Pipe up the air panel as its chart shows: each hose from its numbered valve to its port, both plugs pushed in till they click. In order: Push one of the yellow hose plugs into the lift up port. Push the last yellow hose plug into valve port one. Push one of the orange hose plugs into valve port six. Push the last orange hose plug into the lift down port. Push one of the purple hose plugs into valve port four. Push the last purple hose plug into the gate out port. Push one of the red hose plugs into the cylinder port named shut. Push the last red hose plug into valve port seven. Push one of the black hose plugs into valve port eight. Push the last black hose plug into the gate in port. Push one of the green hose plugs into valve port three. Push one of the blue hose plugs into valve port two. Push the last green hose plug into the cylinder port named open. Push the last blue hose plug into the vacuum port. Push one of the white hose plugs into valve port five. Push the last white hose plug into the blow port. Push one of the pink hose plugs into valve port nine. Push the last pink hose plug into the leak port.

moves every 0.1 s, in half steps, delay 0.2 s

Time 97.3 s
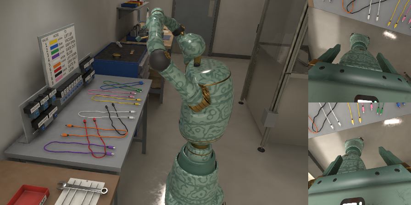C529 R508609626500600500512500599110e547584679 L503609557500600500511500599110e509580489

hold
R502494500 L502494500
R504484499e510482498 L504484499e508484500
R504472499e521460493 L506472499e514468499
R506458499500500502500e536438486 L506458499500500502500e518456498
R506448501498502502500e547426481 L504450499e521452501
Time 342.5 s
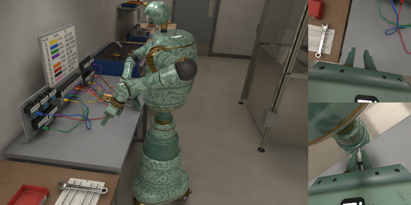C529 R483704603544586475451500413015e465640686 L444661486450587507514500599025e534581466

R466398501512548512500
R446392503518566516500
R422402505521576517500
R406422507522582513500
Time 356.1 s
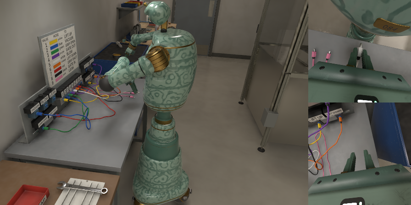C529 R442661730450586507514500599025e539598734 L475676612539592498493501400015e440635545

L431404441494418517500
L422424432492418515500
L415442425491416511500
L410460420491414507500
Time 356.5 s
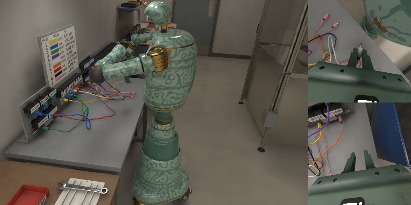C529 R442661730450586507514500599025e539599734 L462655601522597514549501413015e432615527

L410474416493416505500
L410486416494414503500
L410496416498414500500e548490413
L407500414502414500500
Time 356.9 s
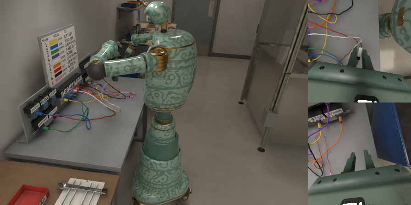C529 R442661730450586507514500599025e539599734 L443647584507598518591501458015e437601505

L407502414506414501500
L405504414508414503500
L405508412513416504500
L405514412513418508500
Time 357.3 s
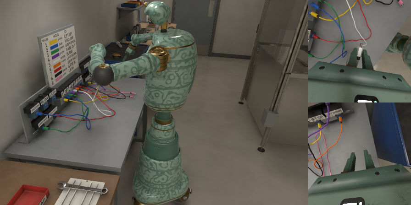C529 R442661730450586507514500599025e539599734 L423647566495597522598500522015e448600487

L401520411514420512500
L399528411514422516500
L395538416513424518500
L392550432509430519500
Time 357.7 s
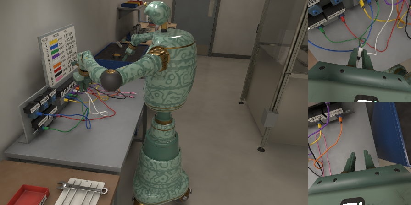C529 R442661730450586507514500599025e539599734 L401651547475594523567499574015e458601477

L391558455507438519500
L399558482504452518500
L413552500502466514500
L436538507499482508500
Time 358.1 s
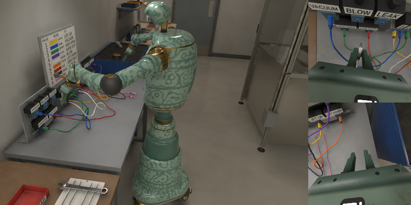C529 R442661730450586507514500599025e539599734 L378662534455589512524499597015e458607478

L455524508
R502498500 L477510507
hold
L500500502
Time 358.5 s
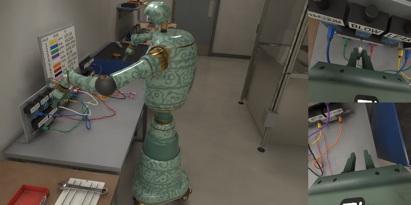C529 R442661730450586507514500599025e539599734 L366669535450587506512499599015e450612487

hold
hold
hold
hold
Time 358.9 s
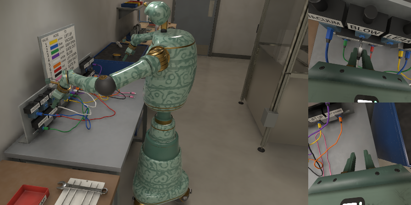C529 R442661730450586507514500599025e539599734 L365670535450586507512500599015e450613488

hold
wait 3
L496498499
L492498499
L490498499
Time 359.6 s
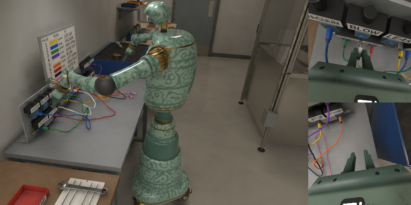C529 R442661730450586507514500599025e539599734 L365670535450586507513500599015e450613488

L488498500
L488498500
L490498499
L490498501
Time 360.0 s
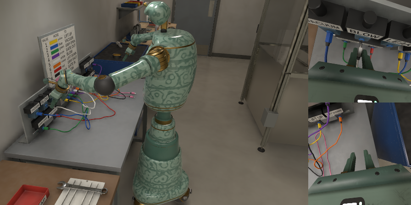C529 R442661730450586507514500599025e539599734 L362670535450586507513500599015e449613489

L490498501
L488500502
L488500502
hold
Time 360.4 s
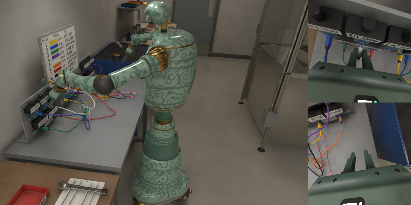C529 R442661730450586507514500599025e539599734 L360670535450587507513500599015e447613491

hold
L494498501
hold
L492498501
L488498502
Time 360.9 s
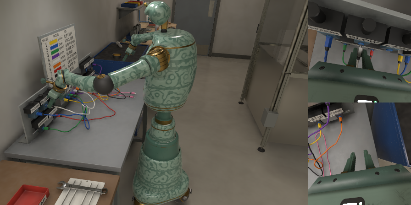C529 R442661730450586507514500599025e539599734 L360670535451587507513500599015e447613492

L482498502
L474498504
L470498504
L474498504
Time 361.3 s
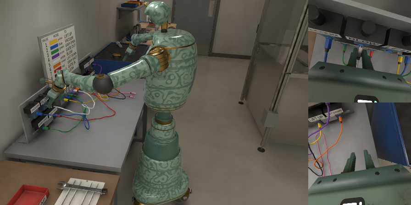C529 R442661730450586507514500599025e539599734 L359669535451587507513500599015e446613493

hold
L488498500
L496498501e507494489
L502498500e508490487
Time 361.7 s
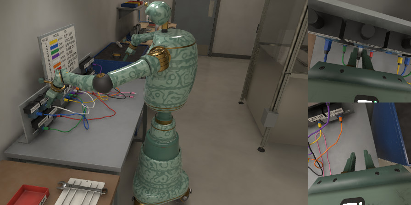C529 R442661730450586507514500599025e539599734 L357670536452588506513500599015e444613495

L506498499e507496491
hold
hold
hold
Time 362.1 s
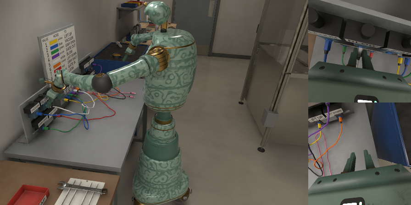C529 R442661730450586507514500599025e539599734 L357670536450587507513500599015e445612493

L506498501500500500510
hold
hold
hold
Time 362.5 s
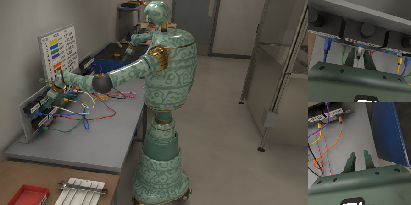C529 R442661730450586507514500599025e539599734 L358670536450586507512500599025e446612493

hold
hold
hold
R528506496 L520474497
R559514492e558510484 L542452494500504500500
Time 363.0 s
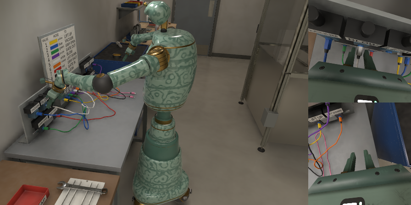C529 R442661730450586507514500599025e539599734 L358670536450586507512500599025e446612492

R589518486e585514474 L568444493499516494500
R606524481e602512462 L589452498498532486500
R620528479e613504444 L605472528493554479500
R625530481500498498500e614504432 L615494559488572473500
